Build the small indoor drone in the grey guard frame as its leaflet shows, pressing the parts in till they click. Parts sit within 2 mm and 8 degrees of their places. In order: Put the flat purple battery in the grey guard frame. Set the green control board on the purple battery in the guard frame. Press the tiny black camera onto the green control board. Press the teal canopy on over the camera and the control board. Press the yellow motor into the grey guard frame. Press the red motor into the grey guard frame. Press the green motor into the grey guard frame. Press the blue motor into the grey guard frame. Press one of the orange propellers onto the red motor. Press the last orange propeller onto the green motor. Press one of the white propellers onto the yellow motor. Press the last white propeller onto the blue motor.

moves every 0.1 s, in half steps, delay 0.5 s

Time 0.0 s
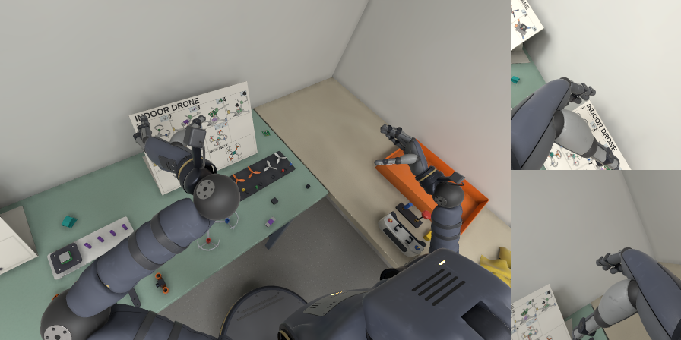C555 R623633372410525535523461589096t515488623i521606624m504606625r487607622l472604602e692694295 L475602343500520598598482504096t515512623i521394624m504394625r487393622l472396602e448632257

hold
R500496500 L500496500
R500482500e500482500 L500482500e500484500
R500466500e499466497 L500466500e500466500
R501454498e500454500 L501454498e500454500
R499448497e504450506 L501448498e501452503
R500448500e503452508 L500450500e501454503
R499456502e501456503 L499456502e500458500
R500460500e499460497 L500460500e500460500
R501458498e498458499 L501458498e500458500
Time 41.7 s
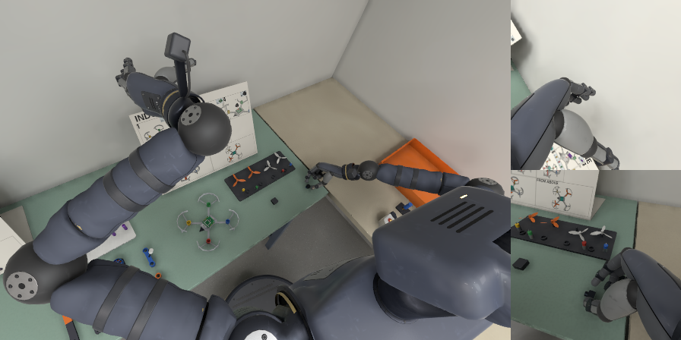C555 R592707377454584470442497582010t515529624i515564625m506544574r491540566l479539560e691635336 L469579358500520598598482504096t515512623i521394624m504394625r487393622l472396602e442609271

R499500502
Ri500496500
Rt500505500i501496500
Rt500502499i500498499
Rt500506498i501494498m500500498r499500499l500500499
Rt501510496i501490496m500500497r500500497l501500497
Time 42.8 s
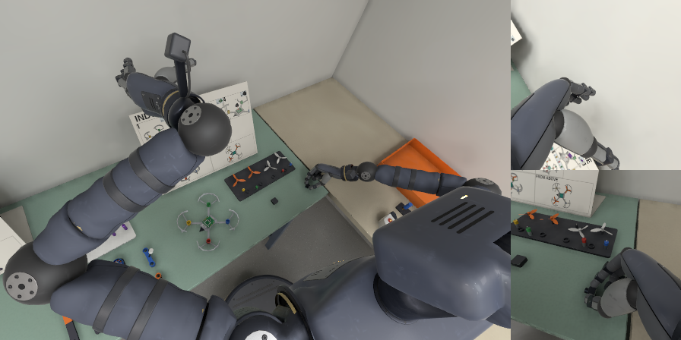C555 R592708377454584470442498582003t515534624i516560625m506544574r490540566l479539559e691635337 L469579358500520598598482504096t515512623i521394624m504394625r487393622l472396602e442609271

Rm500500497r500500497l500501498
hold
Rm500500497r500501498l500501498
R502492501
R500476500
R489460495500498500500m500501497r499501499l500501498
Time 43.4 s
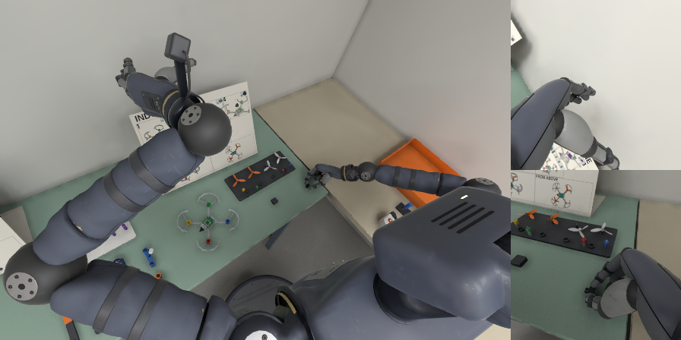C555 R592708377454584470442498582002t515535624i516560625m506544568r490540560l479539555e691635337 L469579358500520598598482504096t515512623i521394624m504394625r487393622l472396602e442609271

R472452484501496503500
R448454475502494505500
R424464464502494505500r500501499
R412474458501494507500
R406480455501494507500
R405486453501494507500e451550538
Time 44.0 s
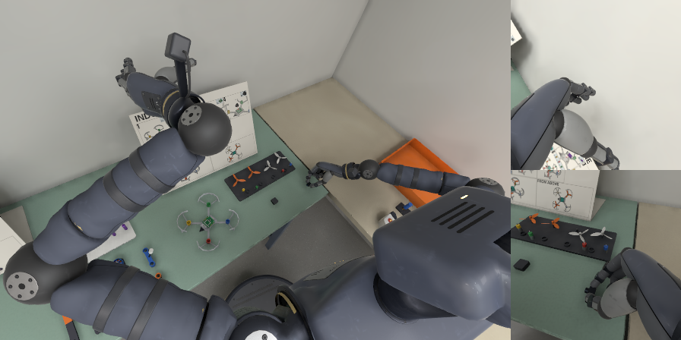C555 R590702376454584470442497581002t515535624i516560625m507545564r490541557l478541552e692633336 L469579358500520598598482504096t515512623i521394624m504394625r487393622l472396602e442609271

R406488455503494508500
R406492455503494508500
R405494453503494508500
R404496454503494508500
R404498454501494507500
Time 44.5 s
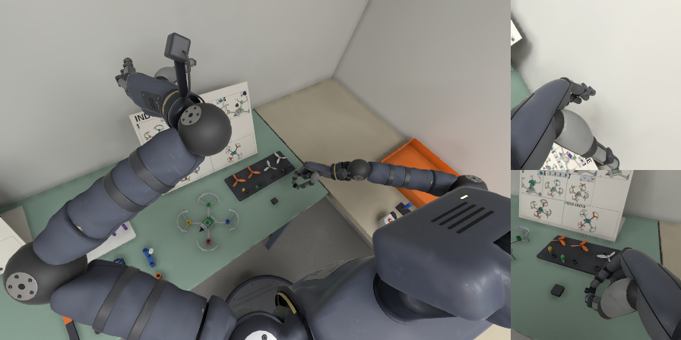C555 R571695367452582468438493578002t515535624i516560625m507545563r490542556l478542551e685641342 L469579358500520598598482504096t515512623i521394624m504394625r487393622l472396602e442609271

R406500455501494507500e413558516
R407502453504494506500e409552510
R405504453504494506500e406552502
R405508453503494508500e405550495
R407510453503494508500
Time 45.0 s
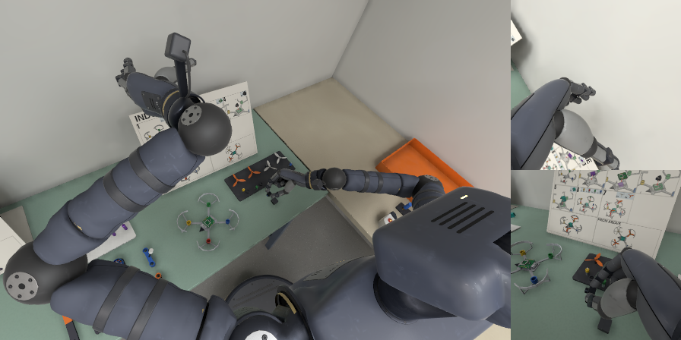C555 R545692355448579467434487574002t515535624i516560625m507545563r490542556l478542551e667658350 L469579358500520598598482504096t515512623i521394624m504394625r487393622l472396602e442609271

R410510457503494508500
R417514460502494505500
R430518465502496505500
R447520472502498505500
R466520484
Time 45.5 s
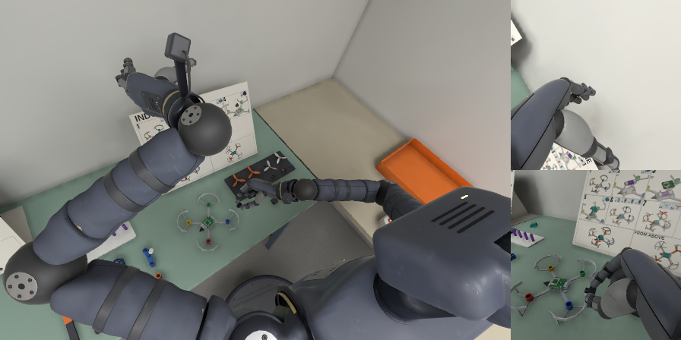C555 R519693342445576465430481569002t515535624i516560625m507545563r490542556l478542551e642673352 L469579358500520598598482504096t515512623i521394624m504394625r487393622l472396602e442609271

R482516491501498503500
hold
R500502500
hold
hold
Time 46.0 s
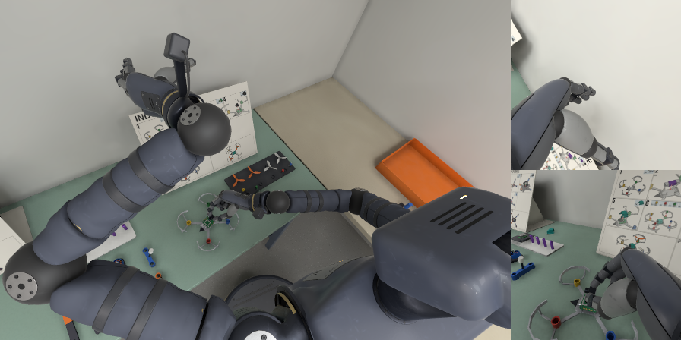C555 R498698332443574464428476566002t515535624i516560625m507545563r490542556l478542551e622682347 L469579358500520598598482504096t515512623i521394624m504394625r487393622l472396602e443609271

R502508501500504500500
R503514499500508500500
R501516498
R500512500500504500500
R500512500e501502498
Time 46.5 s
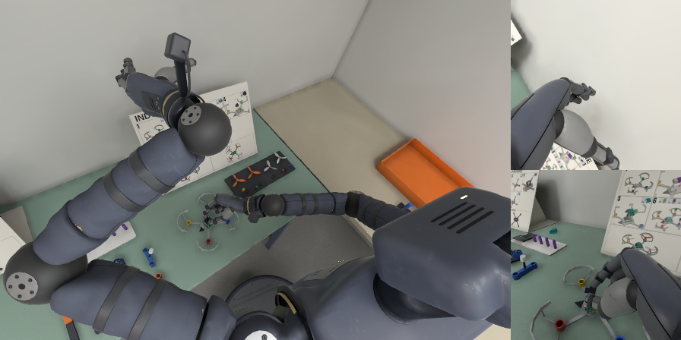C555 R495700331442573464428475565002t515535624i516560625m507545563r490542556l478542551e620683345 L469579358500520598598482504096t515512623i521394624m504394625r487393622l472396602e443609271

R500510500
R503506504
R504502502501500498500
R502500501506500496500
R500498500511500492500
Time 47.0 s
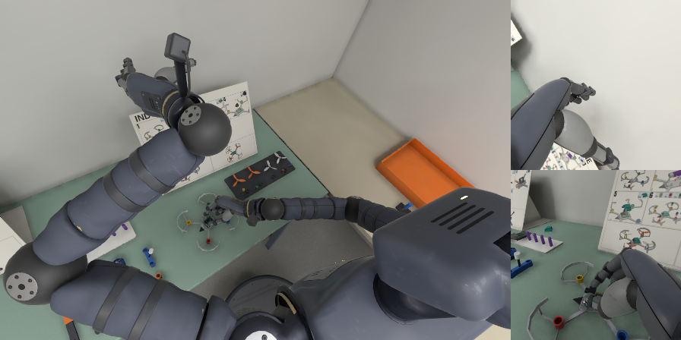C555 R496703331441573466431475568002t515535624i516560625m507545563r490542556l478542551e620686342 L469579358500520598598482504096t515512623i521394624m504394625r487393622l472396602e442609271

R499498497511500490500
R499498497511500490500
R500500496508500493500
R502500496502500496500
R500500500494500490500
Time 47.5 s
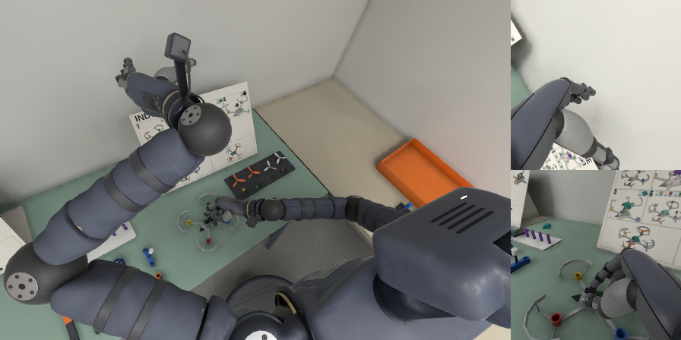C555 R496704331442575469430475567002t515535624i516560625m507545563r490542556l478542551e621685342 L469579358500520598598482504096t515512623i521394624m504394625r487393622l472396602e443609271

R498500504484500481500
R496502505480500477500
R496502505482498478500
R496500503489498486500
hold
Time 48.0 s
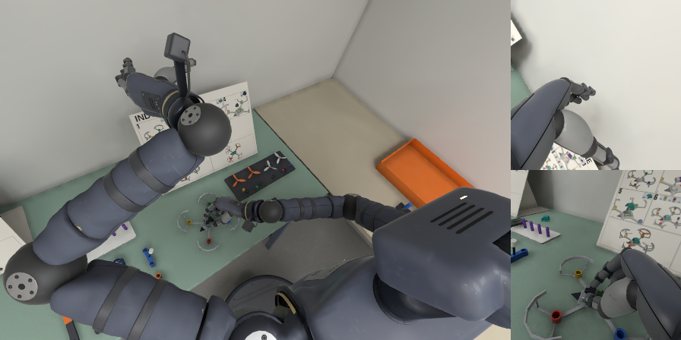C555 R496704331449582472428478566002t515535624i516560625m507545563r490542556l478542551e617684344 L469579357500520598598482504096t515512623i521394624m504394625r487393622l472396602e443609271

hold
R501504498t502511497i502488496m500500501r500501500
R500508500t503520493i504479492r500500501l500500501
R500510500t503527489i505473488
R500512500t503527488i505473487r499500500
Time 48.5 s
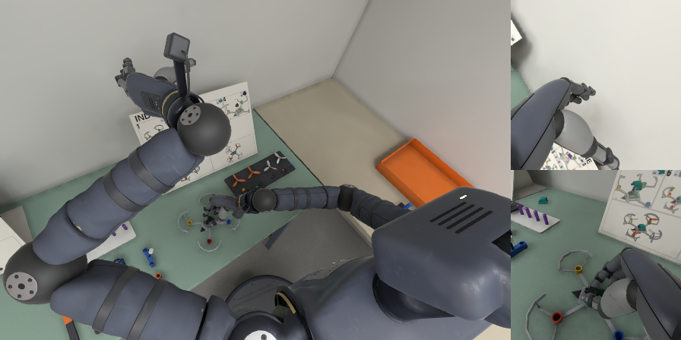C555 R496705331462584461426497567002t515536624i516560625m507545563r490542556l478542551e612679349 L469579358500520598598482504096t515512623i521394624m504394625r487393622l472396602e443609271

R500516500
R500518500m500500499r500501499l500500499
R502522501
R502524501
hold
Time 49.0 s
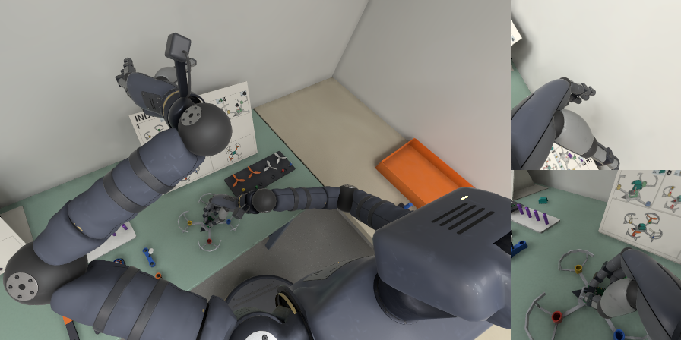C555 R496705331461584462426497567001t516536624i517559625m507545563r490542557l478542551e612679348 L469579357500520598598483504096t515512623i521394624m504394625r487393622l472396602e443609271

hold
R500510500t501521492i504480492e499498502
R501498498t500507498i501493498e497494505
R501496498t500499500i499501500e498496504
Rt500498500i497502500
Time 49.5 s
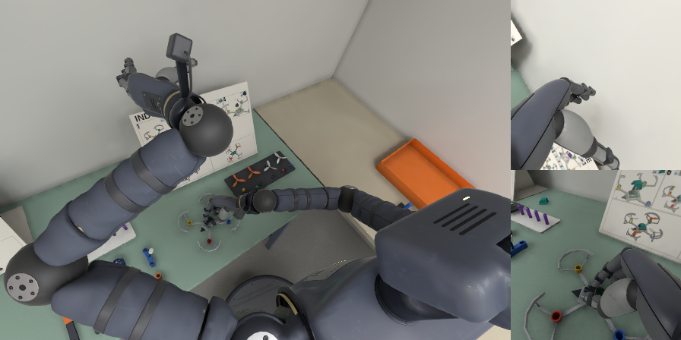C555 R496706331460583462426496567001t517536624i516559625m507545563r490543556l478542551e612679348 L469579357500520598598483504096t515512623i521394624m504394625r487393622l472396602e443609271

Rt501497500i499503500
hold
hold
Rt500498500m500500501
Rt499498500m500500502r500500503l500499501
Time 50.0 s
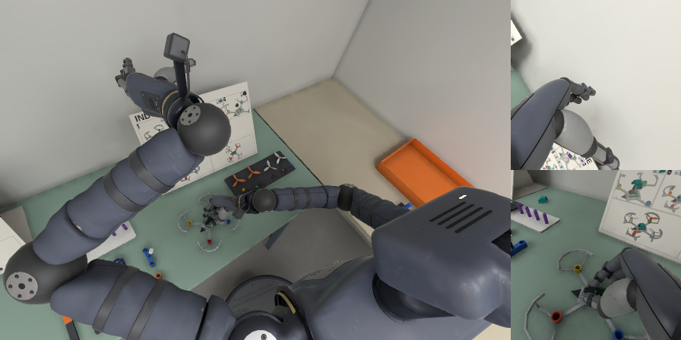C555 R496705331462584462426497567003t517535624i516560625m507545562r490543556l478542551e612678349 L469579358500520598598482504096t515512623i521394624m504394625r487393622l472396602e442609271

Rt498498500m500499507r500498506l501498505 Li499500500m500507500r500502500
Rt498498500i499501500m500499505r500499504l501499504 Li497500500m500533494r500520501l501508504
Rm500499507r500498506l501499506 Li495500500m501556473r501552487l503537506
Rm499501504 Li495500500m502552456r502563458l507561486
Rr500498503l501499504 Lm502530459r502544447l507556458
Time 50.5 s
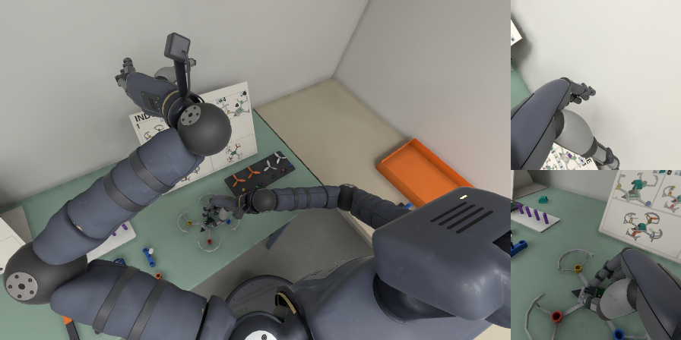C555 R496705331462584462426497567007t517532624i516563625m507545563r490543556l478542551e612678349 L469579358500520598598482504096t515512623i521394624m504394625r487393622l472396602e443609271

Rm500500502r500500502l500500502 Lm501509477r502517459l505529452
Rm500500502r500500502 Lm501502492r501502485l501505470
Rl500500501 Lm500501495r500500498l500499492
Rm500500502 Lr500500498l501500498
Lm500500497l500500498
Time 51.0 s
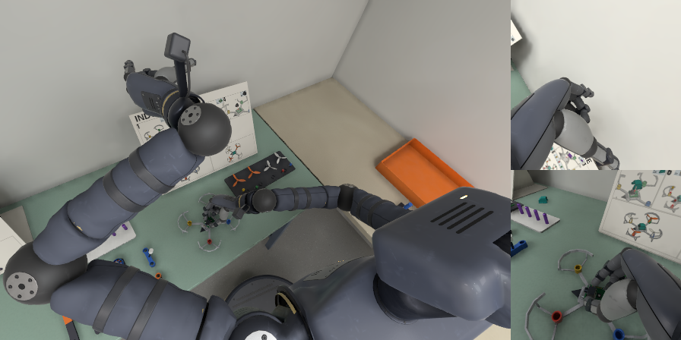C555 R496705331462584462426497567010t516530624i515564625m506544571r490541564l479539558e612678349 L469579358500520598598482504074t515512623i516395624m505452592r489454597l475446602e443609271

Rm500499501 Ll500500498
Lr500500498
hold
hold
hold
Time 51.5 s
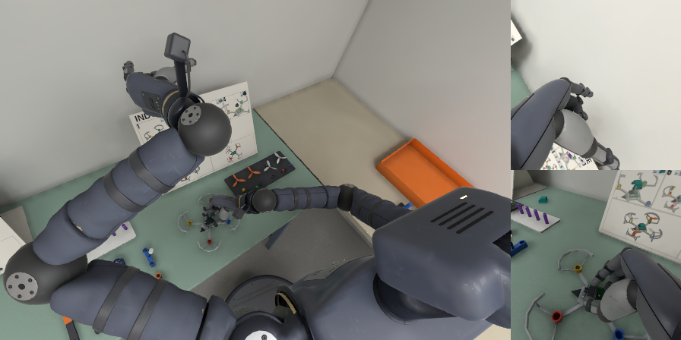C555 R496705331462584462426497567010t516530624i515564625m506544574r490540566l479539560e612678349 L469579358500520598598482504072t515512623i515395624m506457575r490460568l479461561e443609271

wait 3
R500488500 L487506494495500502500t500495502i500510502
R500478500 L470516488487500505500t500488502i500517502
R498466499 L455528483480500506500t500489501i500516501
R498458499502502501500 L445540480474502508500t500488500i500512500
R502448501509502500500 L439552480469502510500t500491500i500511500
R504442502513502500500 L435562478466502510500t500489500i500512500
R505434507518504500500e483470521 L435568478465502512500t500488500i500512500e491514445
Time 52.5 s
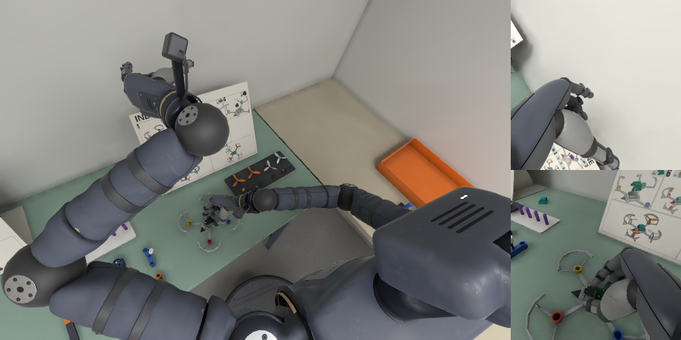C555 R496704331462584462426497567009t516530624i515564625m506543574r490540566l479539560e611678349 L467580357499523597599484505067t515510624i515400625m506456574r490460567l479461560e442609270

R509430513518504500500e485462526 L439572480464502511500t500490500i500512500e494512448
R516430519518504500500 L441574481464504510500t500490500i500505500
R520434527521504499500 L444574482464504510500t500491500i500505500
R524438534521504499500 L446576483464504510500t500491500
R528442540520504501500 L445578485464504510500t500496499i500509498m500500499r500499499l500500499
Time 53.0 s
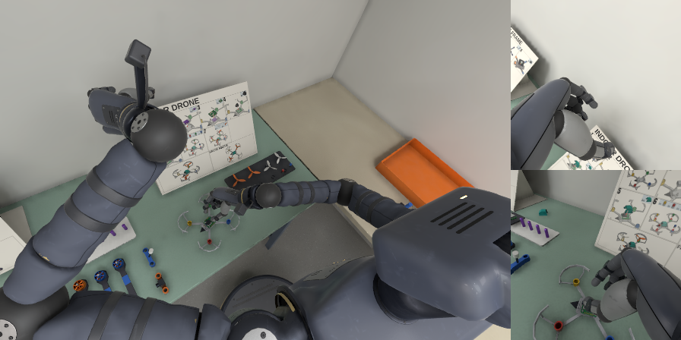C555 R496691332461586468427492568009t516530624i515564625m506543574r490540566l479539560e609674352 L451594351498548588600493506038t515492625i515422626m506456574r490460567l479461560e439614258

R530450543518504500500 L445578485464504510500t502477493i504526491m500500497r500500497l500499498
R532456549518504500500 L450578485465506508500t500495499i500505499m499500500r500500499l500499500
R535460552520502501500e535468524 L450580485463506507500t501481495i502513496m500500499r500500498l500499499
R537466553520504501500e541470522 L450582485463506507500t499510503i497484505m500500502r500500501l500500501
R538472556520504501500e544472519 L452582488463506507500
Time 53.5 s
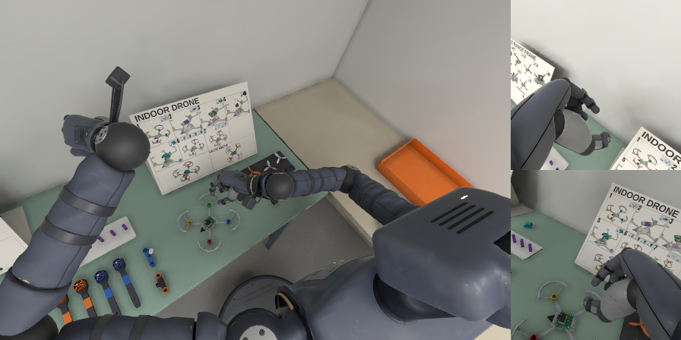C555 R501673339460591487430479568009t516530624i515564625m506543574r490540566l479539560e607665359 L435616345495574567600505503019t515478625i515431626m506456574r490460567l479461560e438617247

R539478558520504501500 L452584488463506507500
R540482559520504501500 L452586488463506507500e499508511
R540486559520504501500 L453586487464508505500e500508513
R540490559520504501500 L455584487464508505500e500512518
R540496559518504500500 L455588487464506505500e500514527
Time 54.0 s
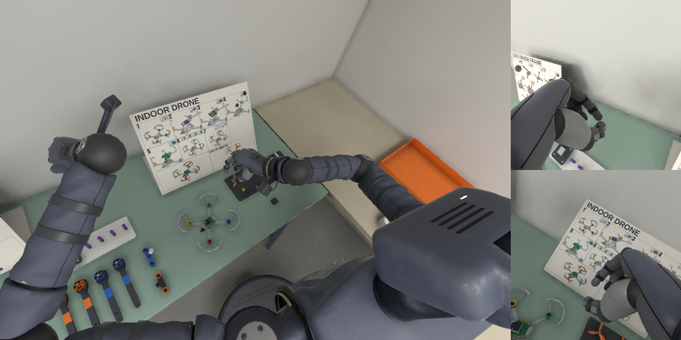C555 R511662354460591505433467566009t516530624i515564625m506543574r490540566l479539560e615656365 L421639340492592538599511494002t516466622i517441624m506457574r490460565l479460559e438621243

R540500561518504500500 L456588490465508503500
R540504561520504501500 L456588490465508503500
R537506553518504500500 L458590491465508503500
R531510546515504501500 L462588491465506503500
R526514539513502502500 L467580491468506502500
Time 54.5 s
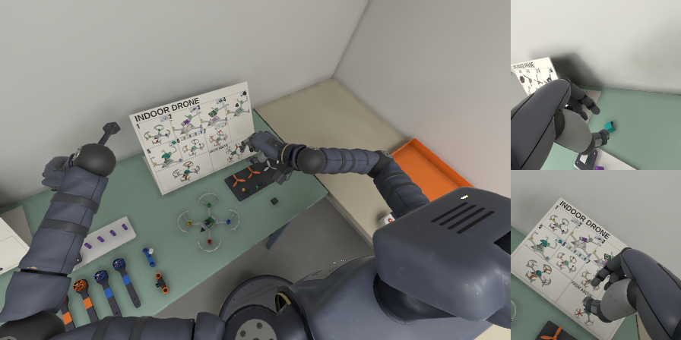C555 R521657371460589523435455561009t516530624i515564625m506543574r490540566l479539560e629652367 L408663335489599506598512483016t515475624i515432626m506456574r490460566l478461559e438624247

R523516531511502501500 L472570493473506500500
R516516521509502500500 L482554496479504501500
R508514511506502501500 L490538497487502500500
R505510504 L496520498493500501500
hold
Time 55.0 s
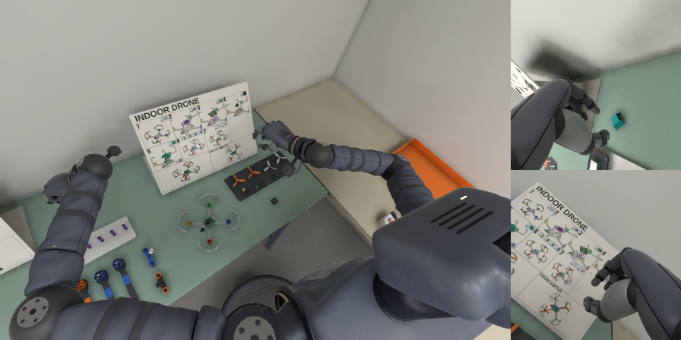C555 R532659387461583539437445555009t516530624i515564625m506543574r490540566l479539560e645652364 L395689331486595471596506472016t515475624i515432626m506456574r490460566l478461559e440632259

L500500500
hold
L498500499
L487506494
L476516486500496500500
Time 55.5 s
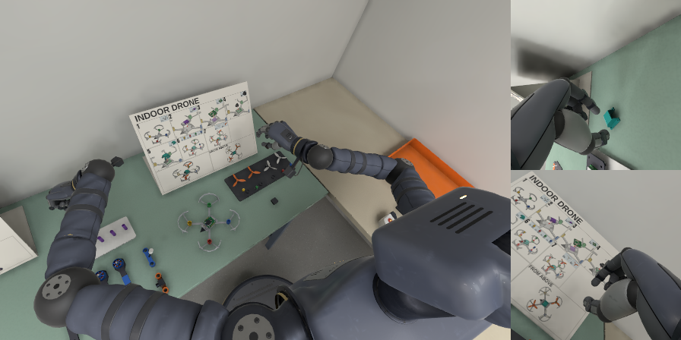C555 R534662390461581543438442553009t516530624i515564625m506543574r490540566l479539560e648654363 L392698330485590460595503470016t515475624i515432626m506456574r490460566l478461559e441635265

L468530483500494500500e503504508
L472540484501494498500
L483540490
R500500500 L495534496
L500518500
hold
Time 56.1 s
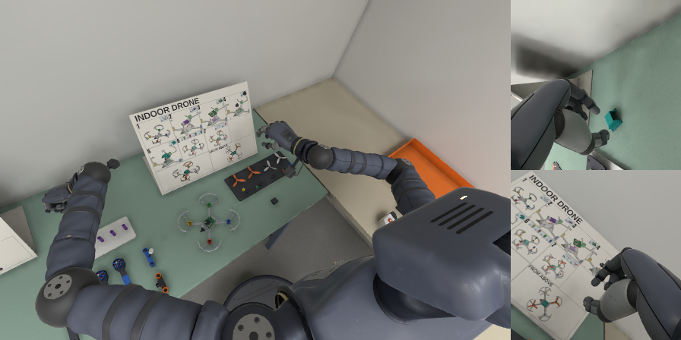C555 R534662390461581543438442553009t516530624i515564625m506543574r490540566l479539560e648654363 L389700328486591460596503472016t515475624i515432626m506456574r490460566l478461559e441636265

hold
hold
hold
Lt500496500i500505500
Lt500495500i500506500
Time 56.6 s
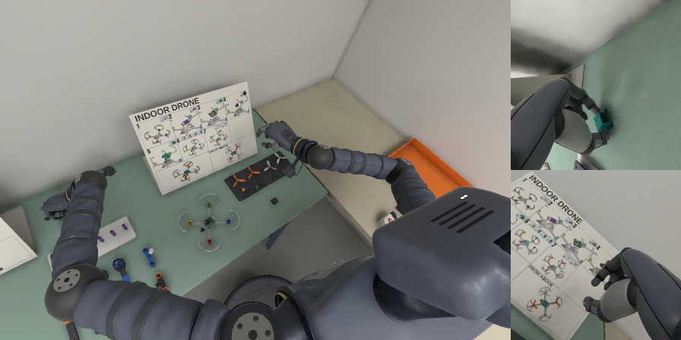C555 R534662390461581543438442553009t516530624i515564625m506543574r490540566l479539560e648653363 L386709326487591460597502474016t515475624i515432626m506456574r490460566l478461559e442639267

Lt500495500i500506500
Lt500496500i501506500
Lt500499500i501504499
Lt500495498i501507497m500500498r500500499l500500499
Lt500490497i501511496m500500497r500500497l501500497
Lt501487497
Lt501488497m500500497r500500497
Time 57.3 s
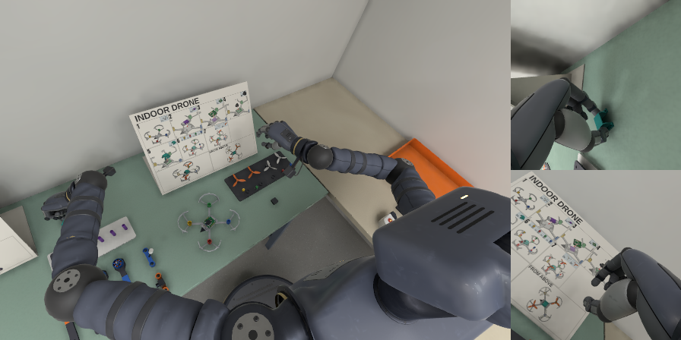C555 R534662390461581543438442553009t516530624i515564625m506543574r490540566l479539560e648653363 L386708326487591460596502474010t515471624i515437626m506456574r490460566l478461559e442639267

Lm500500497r500500497l501500498
Lm500500497l500500498
Li502511497m500500497r500500497l500500498
Lm500500497r500500497l500500498
L500496500
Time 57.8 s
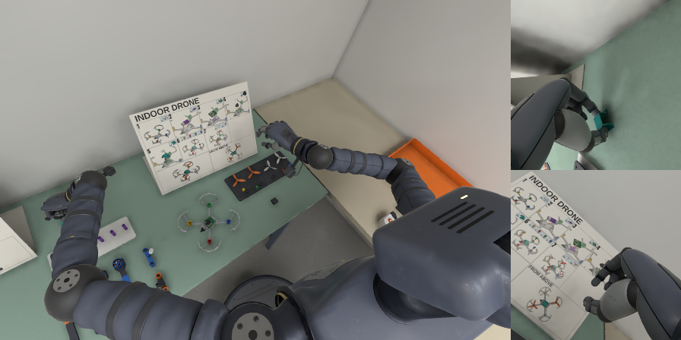C555 R534662390461581543438442553009t516530624i515564625m506543574r490540566l479539560e648653363 L386708326487591460596502474008t515471624i515439625m506456572r490460563l479461557e442639267

L500482500m500500497r500499498l500499498
L502468501502504501500
L507464499505516498500
L515464496509528495500t502489497m500499498r499499499l500499499
L526468497512534493500
L532474498511534492500
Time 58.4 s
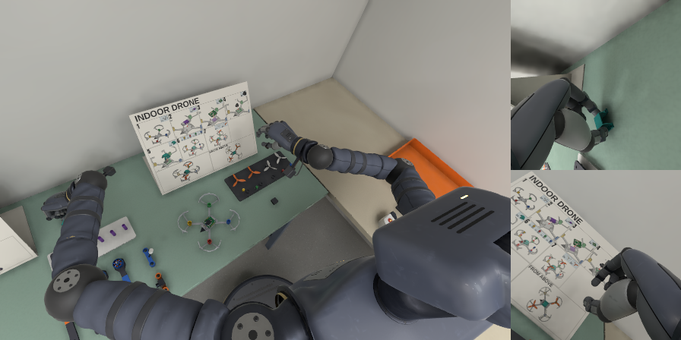C555 R534662390461581543438442553009t516530624i515564625m506543574r490540566l479539560e648653363 L386708326487591460596502474008t515470624i516439626m506456567r490460559l479460554e442639267

L536478499508534493500m500500499r500499499l500499499
L538482500508536493500
L538486498508536493500
L538488498507536495500r500498499
L540488499507536495500
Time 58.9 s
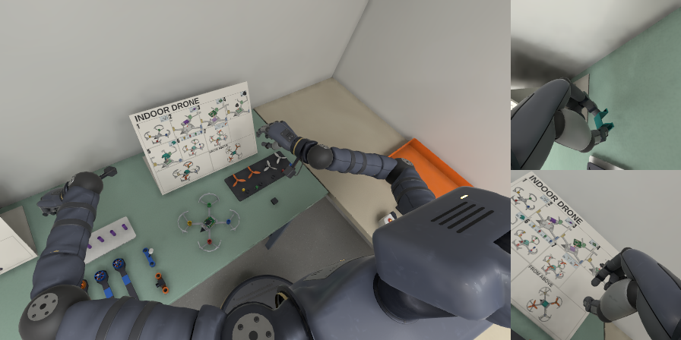C555 R534662390461581543438442553009t516530624i515564625m506543574r490540566l479539560e648653363 L389700327483593468590502457009t515470624i516439626m507455564r490459557l478459552e439634255

L540490499507536495500
L540492499506536496500
L540492499505536498500
R500500500 L542492500504536497500
L540492499504536497500
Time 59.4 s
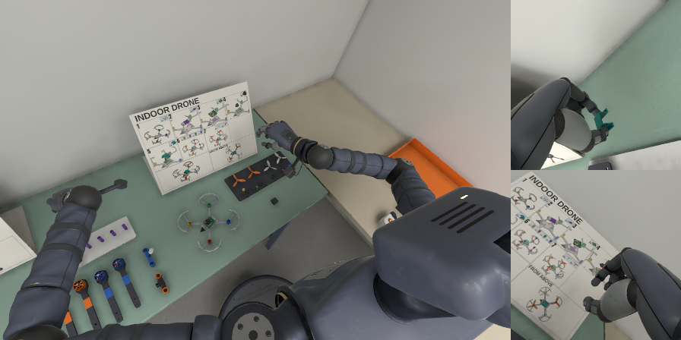C555 R534662390461581543438442553009t516530624i515564625m506543574r490540566l479539560e648653363 L399695327480596481571501430009t516470624i516439626m507455563r490458556l478458551e439630241

L540494499504536497500
L542496500505538498500
L542496500505538498500
L542496500503536499500
L540496499503536499500
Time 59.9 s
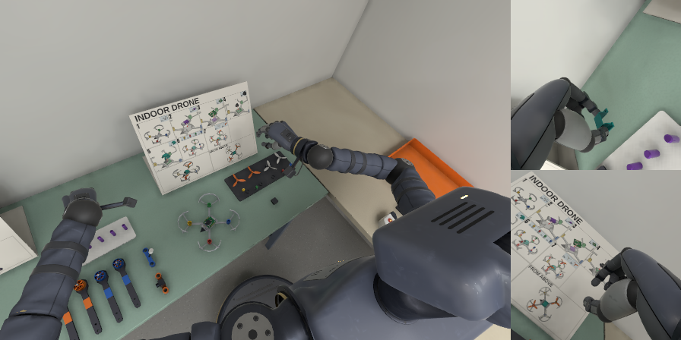C555 R534662390461581543438442553009t516530624i515564625m506543574r490540566l479539560e648653363 L410693327478597493543503410009t516470624i516439626m507455563r490457556l478458551e440627231

L542496500503538499500
L540496499502536501500
L540498499502536501500
L542498500502538501500
L544498501501538503500
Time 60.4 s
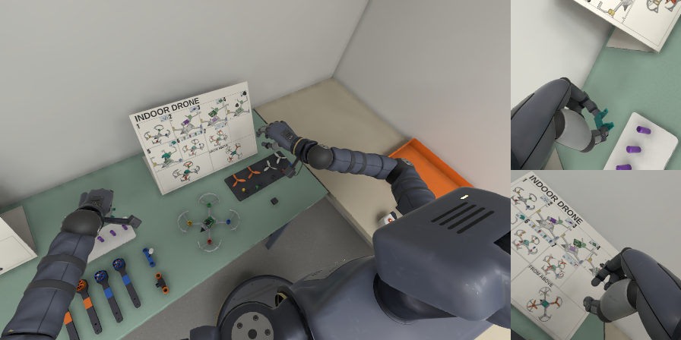C555 R534662390461581543438442553009t516530624i515564625m506543574r490540566l479539560e648653363 L421691328479598504510507401009t516470624i516439626m507455563r490457556l478458551e441625225

L542500500501538503500
L542500500502538501500
L542500500502536501500
L541500502501536503500
L541500502503538504500
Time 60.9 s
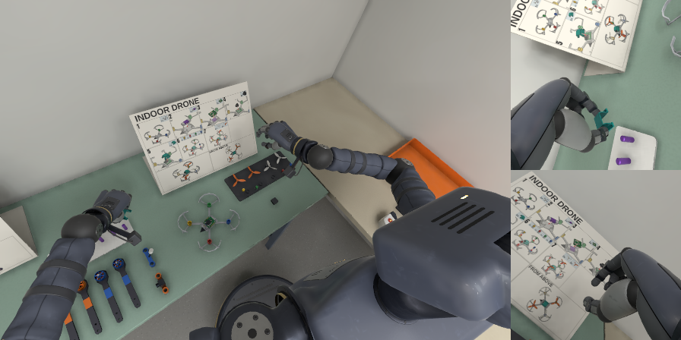C555 R534662390461581543438442553009t516530624i515564625m506543574r490540566l479539560e648653363 L432690328481597513476509403009t516470624i516439626m507455563r490457556l478458551e441624223

L542500500501538503500
L542500500501538503500
L541500502501536503500
L539502501501536503500e493498519
L542502500501538503500e495500524
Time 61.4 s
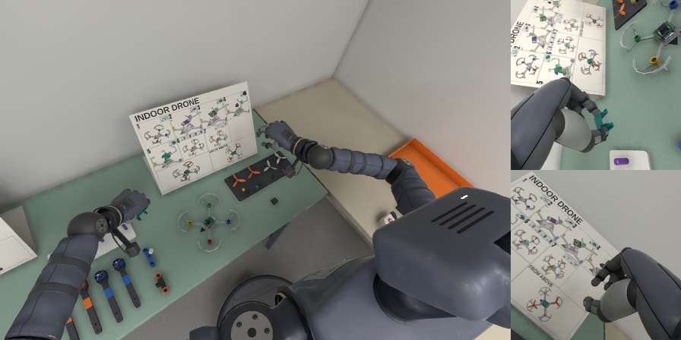C555 R534662390461581543438442553009t516530624i515564625m506543574r490540566l479539560e648653363 L444690328485597520444509418009t516470624i516439626m507455563r490457556l478458551e441625224

L541500502503538504500
L542504500501536503500
L539502501501536503500
L541504502502536501500
L541504502504536502500
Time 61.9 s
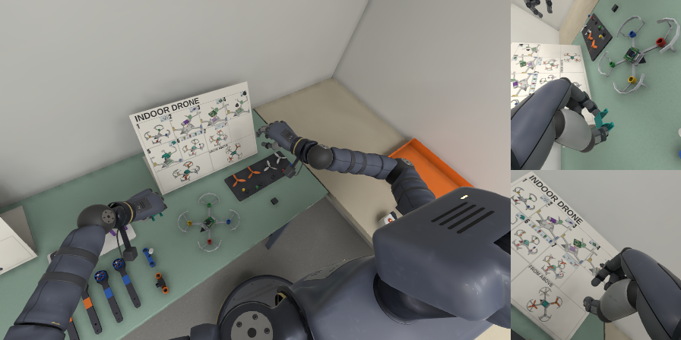C555 R534662390461581543438442553009t516530624i515564625m506543574r490540566l479539560e648653363 L457691329491596527417507445009t516470624i516439626m507455563r490457556l478458551e440626230

L542504500504536502500
L542504500504538502500
L537504502502534501500
L521502501502520501500
L509502500
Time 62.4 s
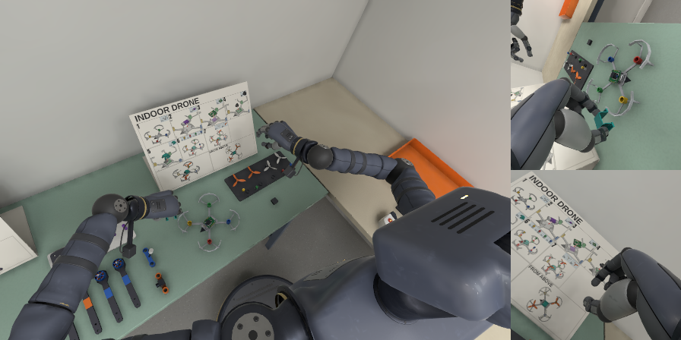C555 R534662390461581543438442553009t516530624i515564625m506543574r490540566l479539560e648653363 L467691329498595530404506474009t516470624i516439626m507455563r490457556l478458551e439628236

L503500499500502500500
hold
hold
L515504501502514501500
L533506500504530502500
